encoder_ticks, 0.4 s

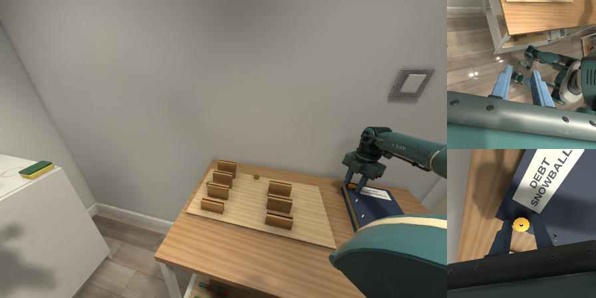R joints 57 89 -70 57 -84 80 64, 306 -718 837, -1 0 -100, -99 12 1, 34. L joints 132 61 -106 100 -39 87 -24, 399 208 1132, -6 -56 -83, -91 -32 27, 32. Torso joints 329. Base. Head -28 30. Camera 109 -43 1282, 76 -41 -50, -48 -88 0
2697,3066,1257,2696,1094,2956,2775,34,3547,2742,837,3183,1605,3033,1778,32,329,0,0,2048,1724,2387

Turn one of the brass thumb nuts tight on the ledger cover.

2677,3068,1278,2700,1092,2955,2158,34,3547,2742,837,3183,1605,3033,1778,32,329,0,0,2048,1724,2387
